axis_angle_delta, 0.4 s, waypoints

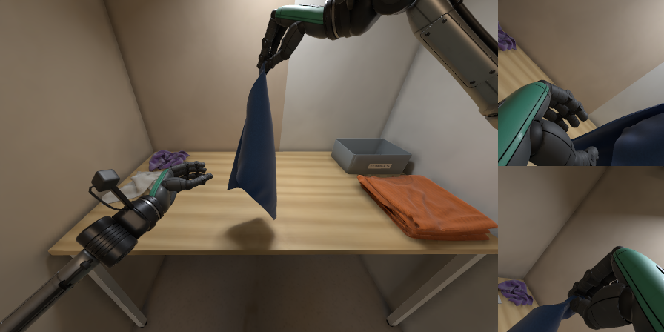R 579 -35 526, 44 47 -76, 52 56 64, 0, tips 16 42 123, 22 51 126, 5 47 125, -13 47 122, -28 49 109. L 508 118 288, 53 -85 -3, -85 -53 -1, 35, tips 15 -22 124, 21 -72 125, 4 -72 126, -13 -72 121, -28 -74 109. Base. Head 0 24. Camera 147 0 523, 86 0 -52, 0 -100 0

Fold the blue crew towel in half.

right position: 1.3 1.0 1.1; rotation: -0.02 -0.26 0.96 1.6; thumb: 0.6 3.9 -2.4; index: -0.5 -2.7 -1.4; middle: 0.0 -1.1 -0.6; little: 0.0 0.1 0.0
left position: 0.7 0.0 0.2; rotation: -0.86 -0.49 -0.13 7.0; gripper: 3.5; thumb: 0.0 0.0 0.0; index: 0.0 0.0 0.0; middle: 0.0 0.0 0.0; ring: 0.0 0.0 0.0; little: 0.0 0.0 0.0
base: 0.0 0.0 0.0
